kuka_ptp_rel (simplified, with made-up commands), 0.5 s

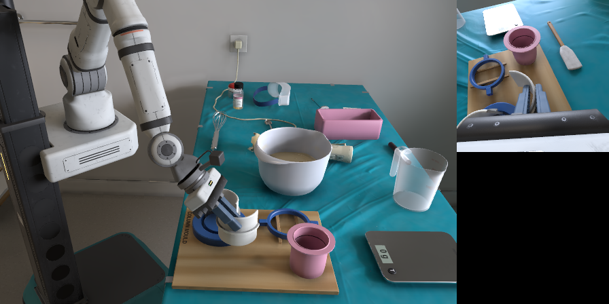R joints 95 41 110 108 28 41, 107 -637 120, 40 -60 -70, -83 -56 0, 10. Torso joints 490. Base. Camera -373 -1160 701, 57 66 -49, 76 -65 2

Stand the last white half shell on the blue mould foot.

PTP_REL {A1 -3.52, A2 -6.36, A3 16.42, A4 38.32, A5 1.44, A6 -25.53}
GRIP(6.6)
